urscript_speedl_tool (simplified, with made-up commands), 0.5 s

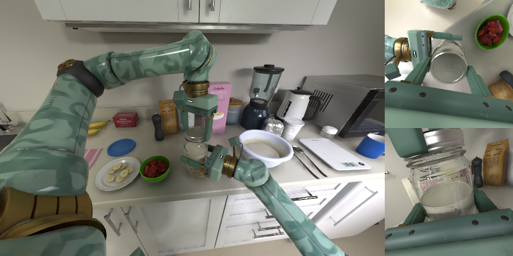R -4 309 341, -88 0 48, 48 2 88, 80. L 11 222 333, 1 100 -3, -79 2 61, 73. Camera 454, 0 53 85, 100 0 0

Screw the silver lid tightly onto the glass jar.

right: speedl(in_tool([0.000, 0.000, 0.000, 0.00, 0.00, 0.00]), a=5)
right: rq_move(93)
left: speedl(in_tool([0.000, 0.001, 0.001, -0.01, -0.01, 1.88]), a=5)
left: rq_move(109)
